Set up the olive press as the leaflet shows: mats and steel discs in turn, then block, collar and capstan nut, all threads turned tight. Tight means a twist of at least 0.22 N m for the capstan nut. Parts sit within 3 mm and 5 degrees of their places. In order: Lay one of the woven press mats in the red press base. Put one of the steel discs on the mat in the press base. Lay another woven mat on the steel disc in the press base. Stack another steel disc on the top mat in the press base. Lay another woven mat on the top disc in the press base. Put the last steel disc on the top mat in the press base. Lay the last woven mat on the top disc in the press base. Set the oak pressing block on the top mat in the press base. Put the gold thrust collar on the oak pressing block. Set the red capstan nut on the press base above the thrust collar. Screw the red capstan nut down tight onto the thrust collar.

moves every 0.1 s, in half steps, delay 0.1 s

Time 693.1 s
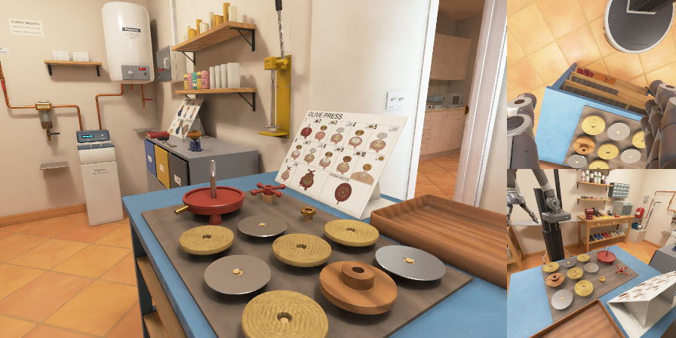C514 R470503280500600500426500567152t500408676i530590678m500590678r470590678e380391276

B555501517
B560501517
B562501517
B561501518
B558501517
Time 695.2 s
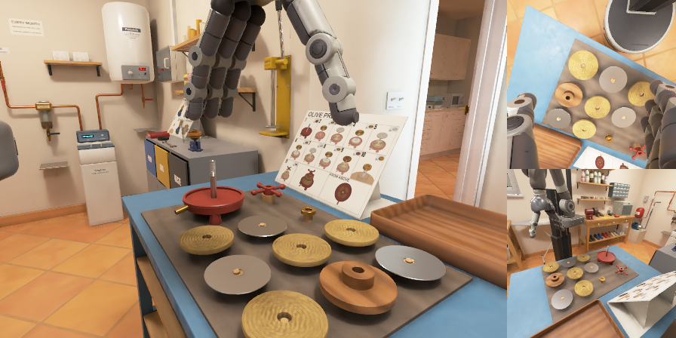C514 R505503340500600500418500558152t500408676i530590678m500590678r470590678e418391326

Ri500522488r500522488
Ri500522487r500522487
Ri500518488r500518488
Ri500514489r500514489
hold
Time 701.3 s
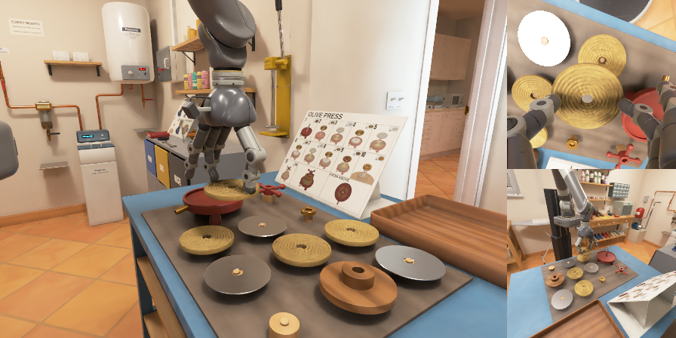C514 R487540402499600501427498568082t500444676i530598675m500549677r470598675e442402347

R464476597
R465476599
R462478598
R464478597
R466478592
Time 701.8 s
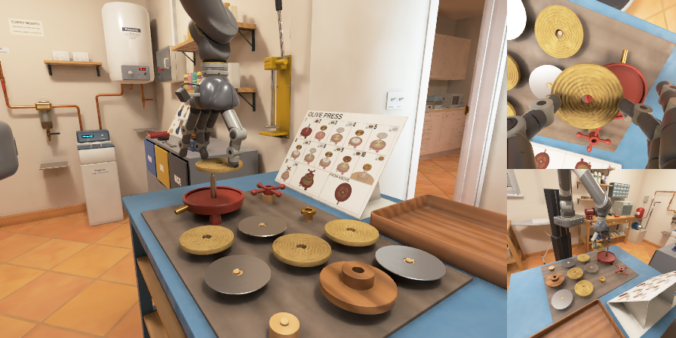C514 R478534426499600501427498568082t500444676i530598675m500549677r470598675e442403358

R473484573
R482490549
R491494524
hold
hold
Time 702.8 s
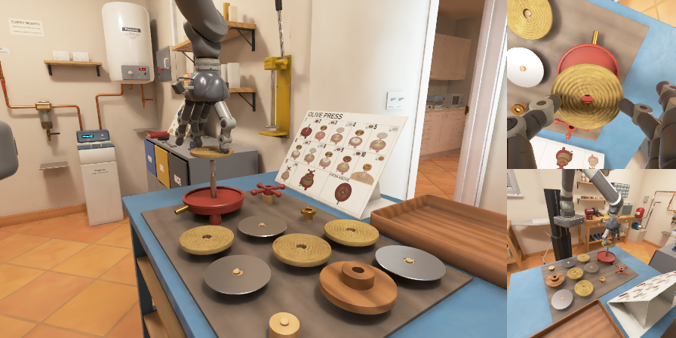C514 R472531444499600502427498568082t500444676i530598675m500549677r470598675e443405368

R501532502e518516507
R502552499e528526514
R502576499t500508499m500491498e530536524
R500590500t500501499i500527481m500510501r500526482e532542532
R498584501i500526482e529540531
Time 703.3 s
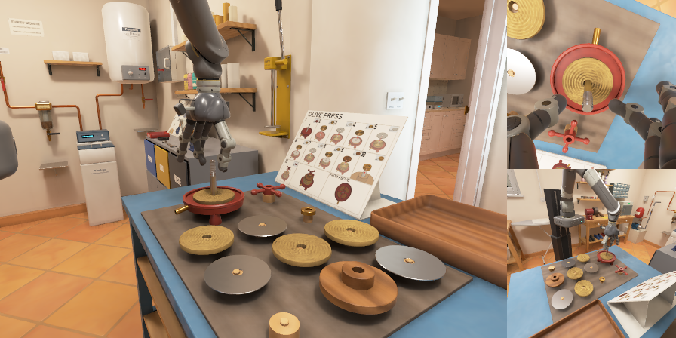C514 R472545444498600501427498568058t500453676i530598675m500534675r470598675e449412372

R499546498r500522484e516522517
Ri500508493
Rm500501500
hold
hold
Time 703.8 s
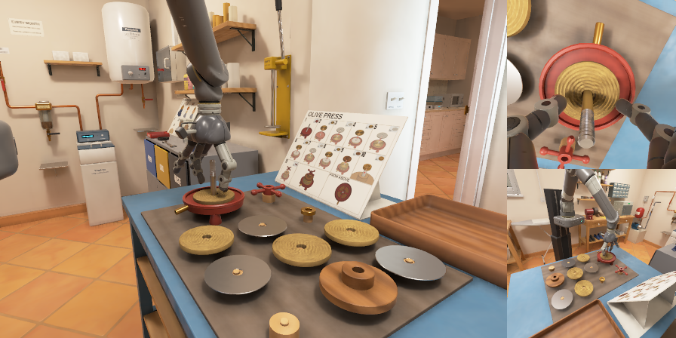C514 R472556444498600502427498568070t500452675i530624657m500545677r470625657e453417376

R501482497
R501460493t500496501m500505502
R506436478t500487501m500513502
R511424460t500488501m500512501
R519430439
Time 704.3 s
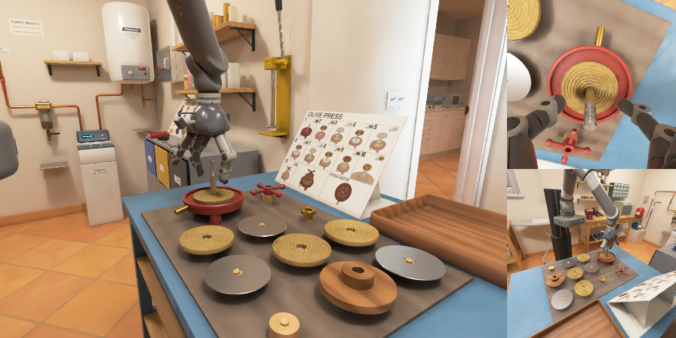C514 R473548441499600502427498568078t500449676i530625657m500550678r470625657e450412371

R522450420
R525474408498498501500
R528496405
R529510402499498503500
R529518402
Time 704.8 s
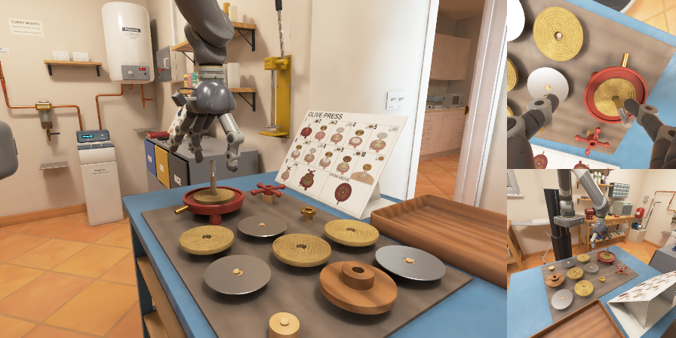C514 R478537420499600502426498567094t500440676i530625657m500558678r470625657e442402355

R527524403498498501500
R526528405
R527532407500498500500
R527534407500498500500
R527536407497498499500e516512456
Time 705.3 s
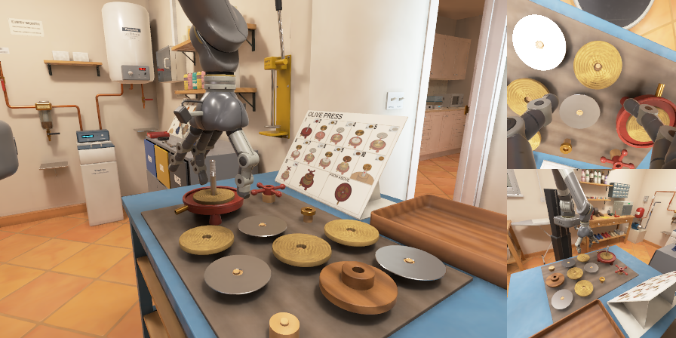C514 R486544393498600502424497565095t500440676i530625657m500558678r470625657e442401342

R526536410499498498500e517516455
R524540411
R523544418
R518540442
R511532465
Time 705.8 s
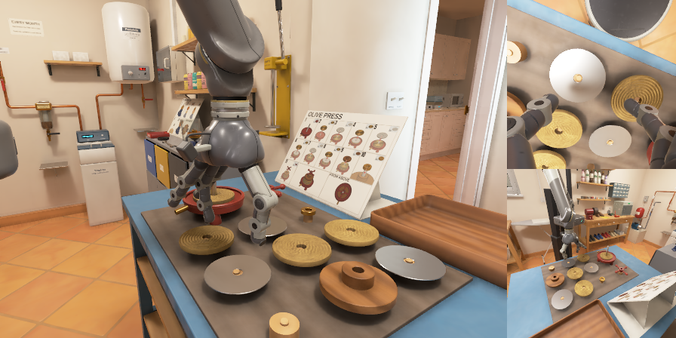C514 R492555368498600502423497564095t500440676i530625657m500558678r470625657e447406330

R502516486
R501504497
hold
hold
R498520501498498501500
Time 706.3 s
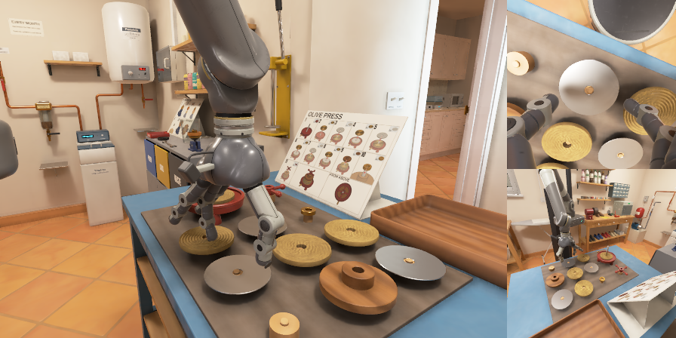C514 R493559363499600502423498564095t500440676i530625657m500558678r470625657e450409328

R498538501
R501544502
R501538502t500505500m500496500
R498524501t500512498m500488499
R500510500m500488499
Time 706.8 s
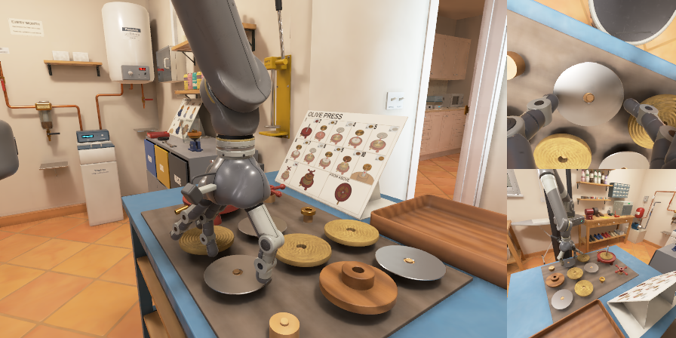C514 R493568364498600501423498564094t500441676i530625657m500558678r470625657e456414331

Rt500503500i500499501m500495500r500499501
Rt500505501i500494505m500492500r500496503
Rt500507501i500493506m500487500r500491507
Ri500492506r500492506
Rt500509500i500492506m500486499r500492506
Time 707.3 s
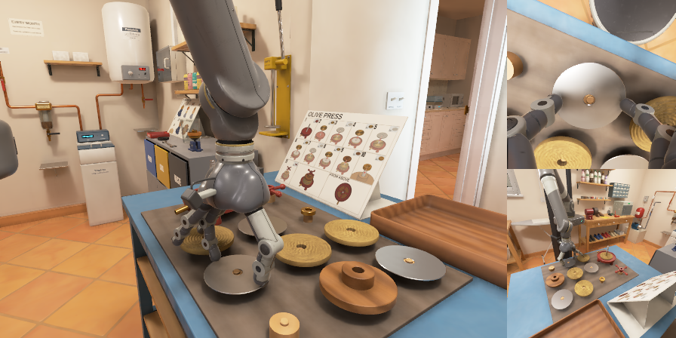C514 R493569364499600501423498564082t500446676i530620660m500552678r470620661e457414331

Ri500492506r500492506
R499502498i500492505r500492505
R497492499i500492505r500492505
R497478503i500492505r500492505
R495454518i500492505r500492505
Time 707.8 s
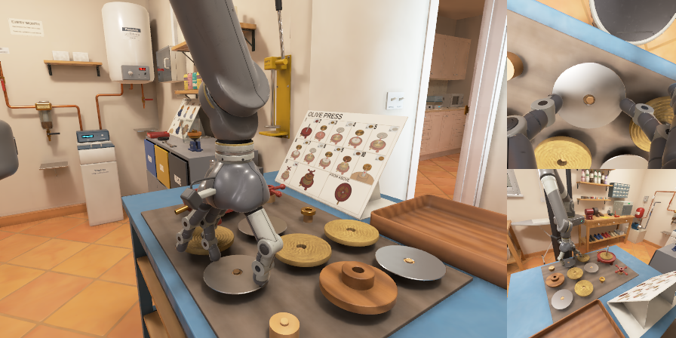C514 R493568364498600501423498564082t500446676i530607669m500552678r470607670e455413331

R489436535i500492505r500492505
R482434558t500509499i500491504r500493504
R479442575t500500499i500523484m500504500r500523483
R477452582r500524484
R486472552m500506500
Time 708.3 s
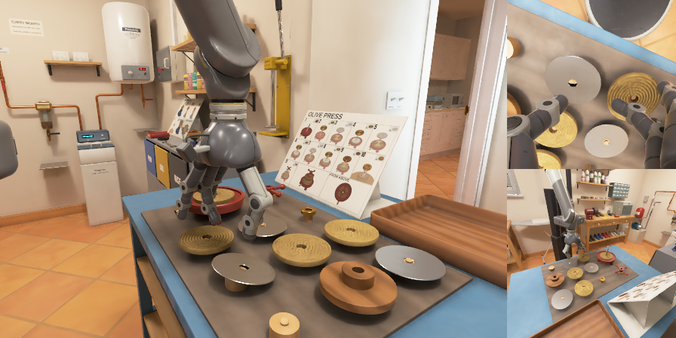C514 R490553376499600501423498564062t500454675i530602673m500539677r470602673e447405335

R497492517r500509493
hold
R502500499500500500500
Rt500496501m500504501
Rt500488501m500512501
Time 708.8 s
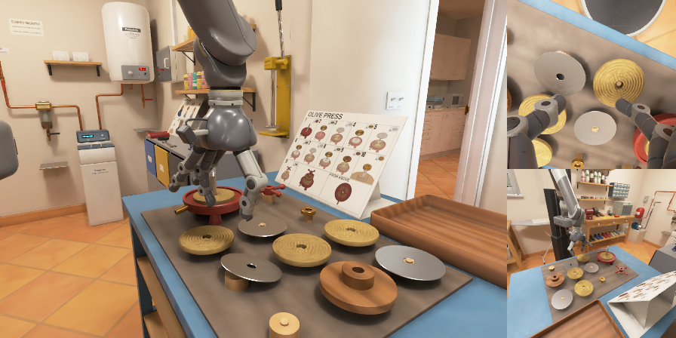C514 R489549382498600501423498564070t500452675i530624657m500545677r470625657e445403338

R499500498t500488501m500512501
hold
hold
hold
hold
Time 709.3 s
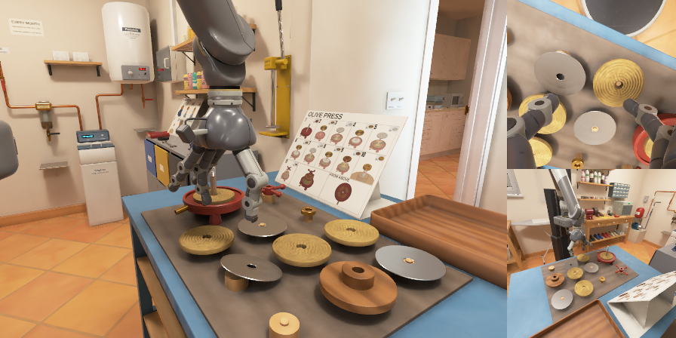C514 R488549383499600500423499564093t500441676i530624657m500557678r470625657e445403338

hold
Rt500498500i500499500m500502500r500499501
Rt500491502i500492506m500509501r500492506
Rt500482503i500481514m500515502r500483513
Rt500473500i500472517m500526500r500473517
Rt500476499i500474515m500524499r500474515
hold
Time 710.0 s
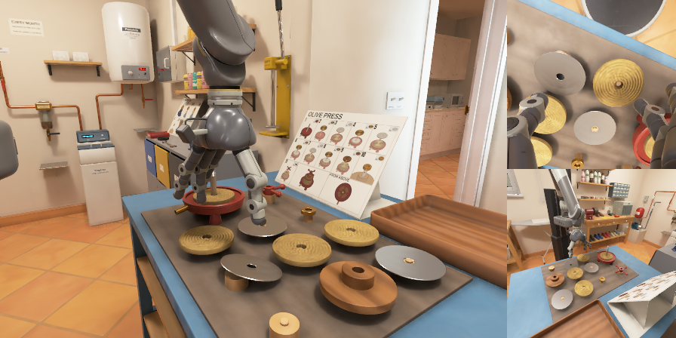C514 R488549382499600500423499564136t500419678i530602673m500579680r470604672e445403338

Rt500492498m500507499r500491504
hold
Rm500501500
R503502507t500506499i500492500m500492500r500492500
R512508523t500511500i500487500m500488500r500488500
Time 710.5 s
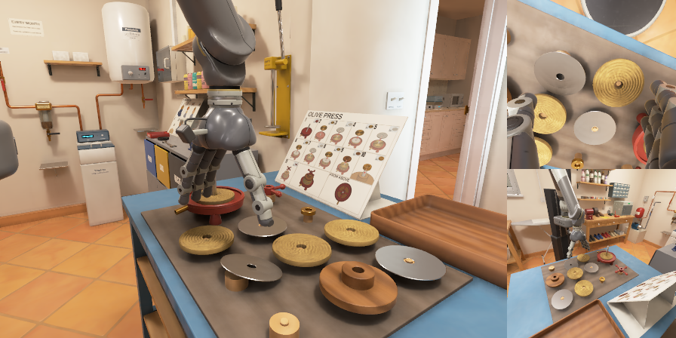C514 R488549383499600500423499564152t500408676i530591678m500590678r470590678e445403338

R521510532500506500500t500511500i500489500m500489500r500489500
R522510536500520500500t500509499i500490499m500491499r500490499
R518508531500530500500t500506500i500496500m500496500r500496500
R517506529500534500500t500500499i500497500m500497500r500497500
R517508529499534498500t500500499i500499500m500499500r500499500
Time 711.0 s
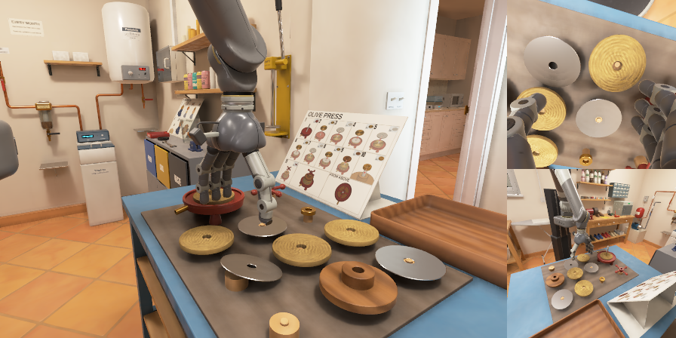C514 R494552391498600501435498576129t500422676i530575678m500575678r470575678e450407344

R518508531501534497500t500501500
R517506529502534499500t500501500
R517506528500534500500t500505501i500497500m500497500r500497500
R517508528500534500500t500501500i500499500m500500499r500499500
R517508529500534500500t500505500i500498500m500499500r500498500
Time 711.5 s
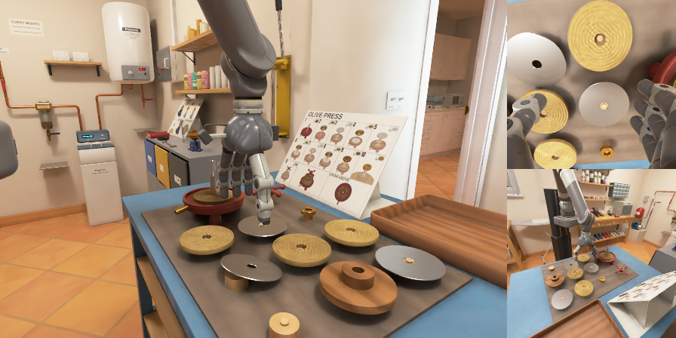C514 R499554399499600501463499593125t500424676i530572678m500573678r470572678e453410351

R517508529501534497500t500500499i500501500m500501500r500501500
R516508530501534497500m500501500
R515510528500534500500t500498500
R516514526500534500500t500499500r500501500
R514522522502528499500
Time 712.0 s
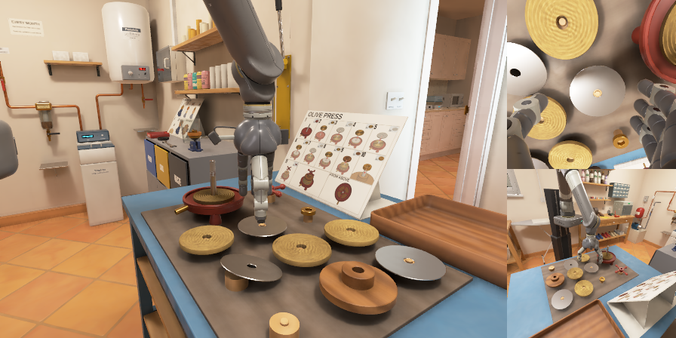C514 R503557407499600501496499600126t500424676i530573678m500573678r470573678e456414359

R509528516502514499500
R507524510500504500500
R503512503
R500502500
hold
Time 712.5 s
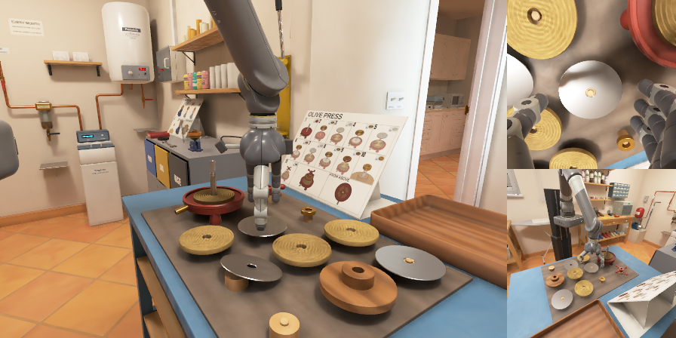C514 R506562410500600501507499600126t500424676i530573678m500573678r470573678e459419364

hold
hold
R498520501
R498538501
R500544500
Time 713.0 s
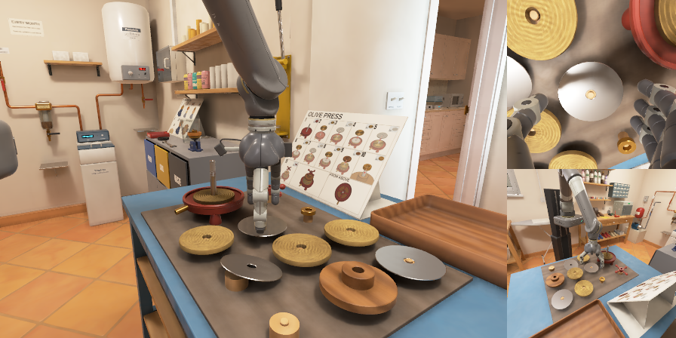C514 R505565410500600501506499600126t500424676i530573678m500573678r470573678e460419364

R500538500t500505500i500496500m500496500r500496500
R500524500t500513500i500488500m500488500r500489500
R500510500i500488500m500488500r500488500
Ri500488500m500488500r500488500
Rt500495500i500501500m500500501r500501500
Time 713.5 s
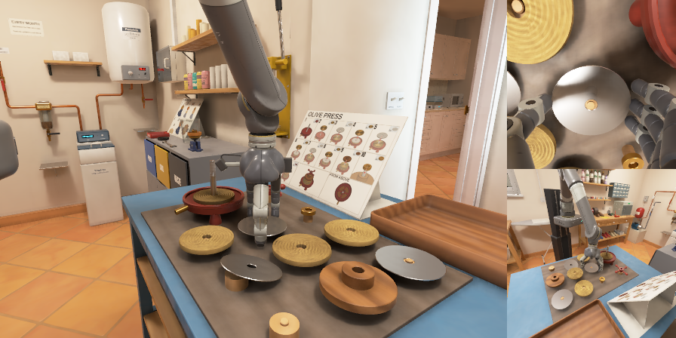C514 R505572410500600501506499600108t500433676i530562678m500565678r470563678e463425366

Rt500498501i500502500m500498500r500503500
Rt500500501
Rt500506501i500497500m500494500r500497500
Ri500496500m500494500r500495500
Rt500506500i500496500
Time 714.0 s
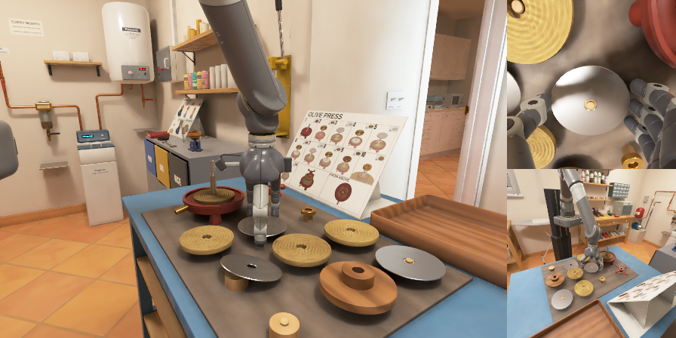C514 R505572410500600502506498600109t500432677i530561678m500564678r470562678e463424366

Ri500497500m500493500r500497500
R500498500i500497500r500498500
R500488500t500505500i500498500
R499472503
R490446511
R478424520
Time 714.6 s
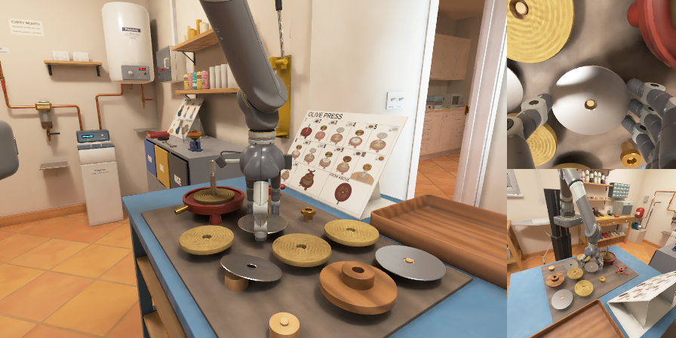C514 R505569411500600502506498600108t500433676i530557678m500563678r470559678e462423366

R464416533
R452420545500500500500e452454501
R445428553
R442432556
R439436560
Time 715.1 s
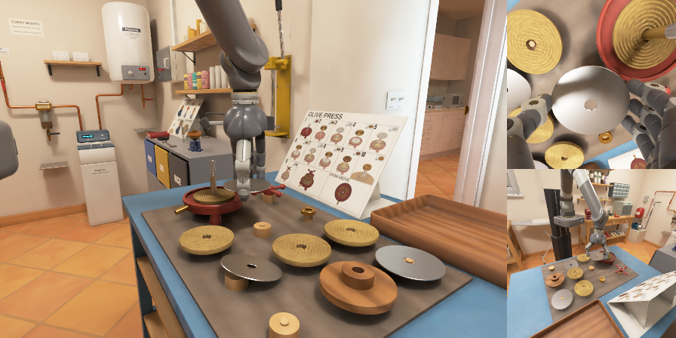C514 R495548421501600502507498600108t500433676i530557678m500563678r470559678e449410366

R436440563
R434456564
R436472563
R448492551
R463504536
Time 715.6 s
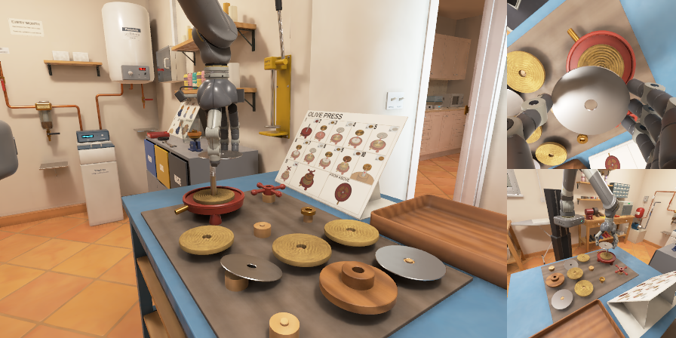C514 R478535438500600502507498600108t500433676i530557678m500563678r470559678e438403372

R481506517
hold
hold
R499512498
R499524498
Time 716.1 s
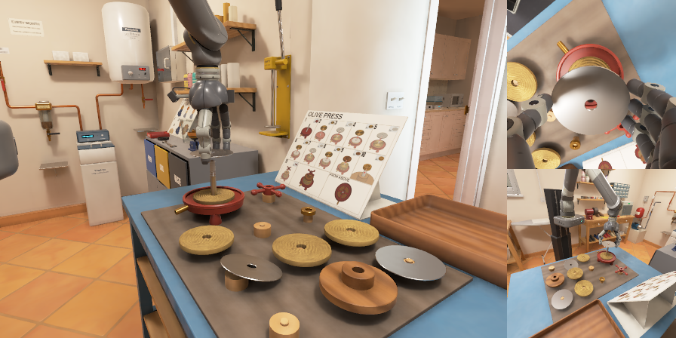C514 R473535443500600502507498600108t500433676i530557678m500564678r470559678e437403375

R500526500
R500526500
R498540501
R500560500
R500572500
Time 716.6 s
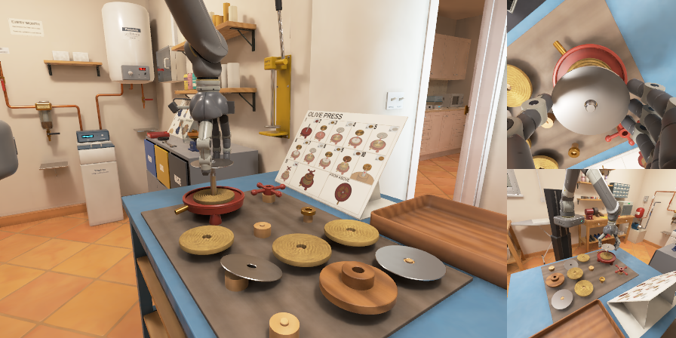C514 R473544443500600502507498600108t500433676i530557678m500564678r470559678e440407378

R500576500t500504500m500495500
R499558498t500501500m500498500
R497534499t500499500i500501500m500501500r500501500
R500514500t500498500i500503500m500502500r500503500
Rt500497500i500504500m500503500r500504500
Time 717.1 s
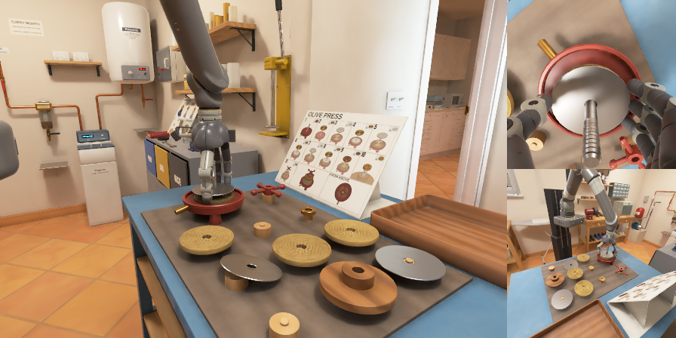C514 R473561443500600502506498600109t500432676i530558678m500564678r470559678e446416385

Rt500494500i500510500m500506500r500509500
R499500498t500497500i500509500m500504500
Rm500502500
R501492497
R509476491t500501500e502488479
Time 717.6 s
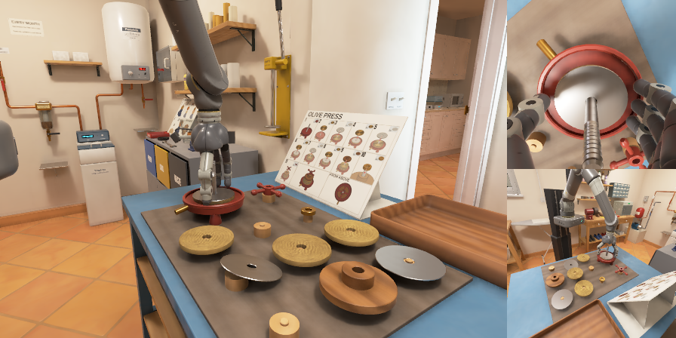C514 R473561443500600502507498600118t500428676i530567678m500569678r470567678e446416385

R523462477t500496500i500506500m500504500r500506500
R544458450
R559462430
R567470420
R571478418
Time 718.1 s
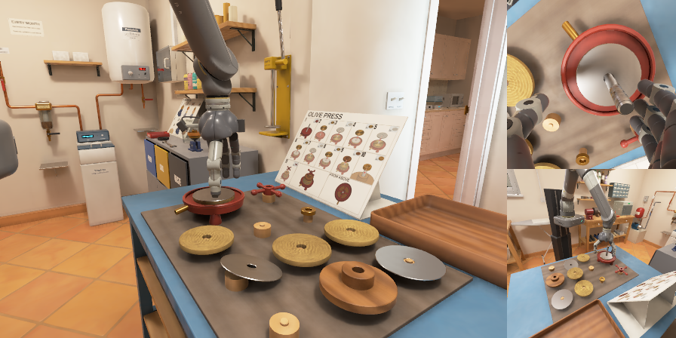C514 R481552433500600502506498600124t500425676i530573678m500572678r470573678e447410374

R569484419
R571484418
R570482416
R570482416
R571482418
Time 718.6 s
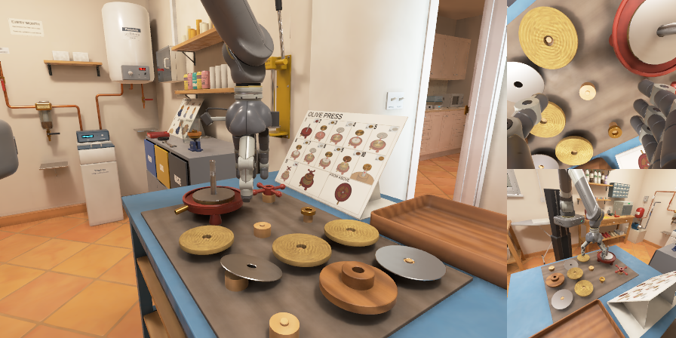C514 R500547409500600502506498600125t500425676i530574678m500573678r470573678e450408359

R569490419
R569502419
R565524425e535530460
R551558442
R535576460
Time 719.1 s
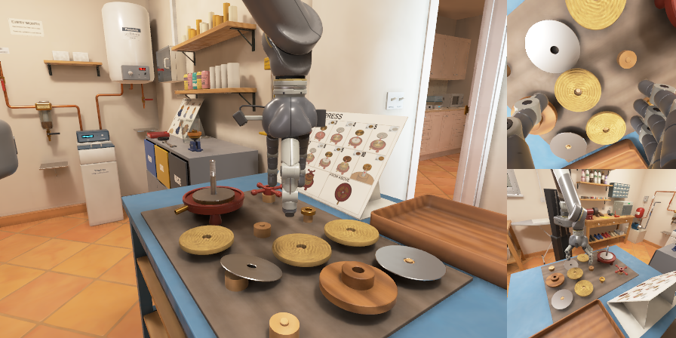C514 R519546387500600502506498600125t500425676i530574678m500573678r470573678e456412347

R516568482
R504544494
R498520501
hold
hold
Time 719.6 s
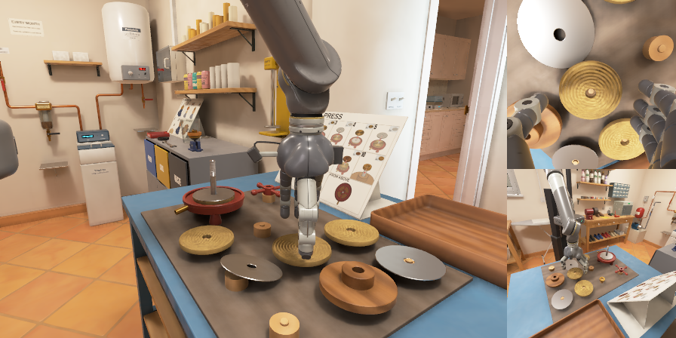C514 R524561381500600502507498600125t500425676i530574678m500573678r470573678e464421345

hold
R497518499
R497538499
R498544501
R499538503t500505500i500496500m500495501r500497500
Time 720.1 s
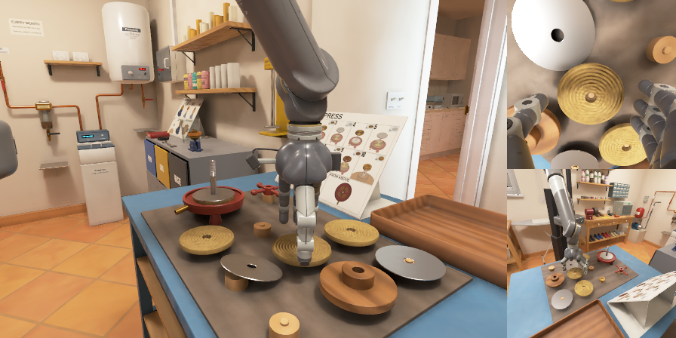C514 R523565381500600502507498600125t500425676i530574678m500573678r470573678e466423346

R498524501t500513500i500489500m500487501r500489500
R500510500i500489500m500488500r500489500
Ri500489500m500489500r500489500
Rt500494500i500498500m500501500r500498500
Rt500498501m500498500
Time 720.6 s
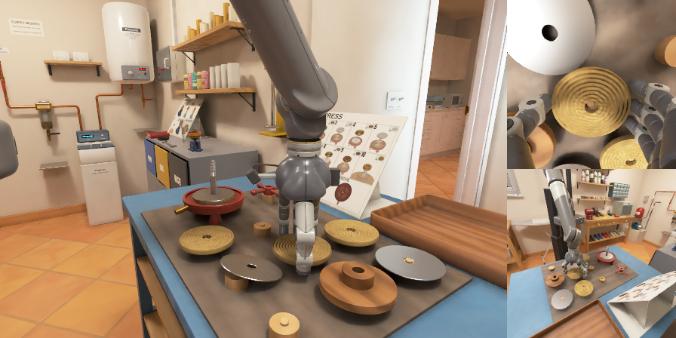C514 R523571382500600502507498600108t500433676i530562678m500565678r470562678e468427347

Rt500504501i500499500m500496500r500499500
Rt500514500i500493500m500490500r500493500
Rt500514500
R500498500t500513500i500493500m500488500r500493500
R500486500t500512500i500495500m500486500r500493500
